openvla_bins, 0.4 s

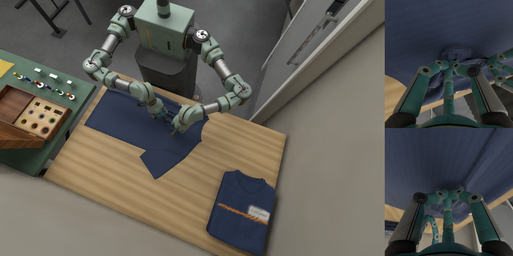R -183 -79 1049, 20 41 89, 58 -78 23, 0, tips 0 -8 144, 5 3 143, -5 0 142. L -84 -8 1014, -28 22 93, -96 -15 -25, 0, tips 0 8 148, 7 -4 148, -7 -4 148. Base. Camera 1822, 4 -33 -94

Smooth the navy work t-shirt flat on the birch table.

128 128 128 128 128 128 38 128 128 128 128 128 128 128 128 128 128 128 128 127 128 128 57 128 113 117 110 138 112 146 139 112 128 128 128
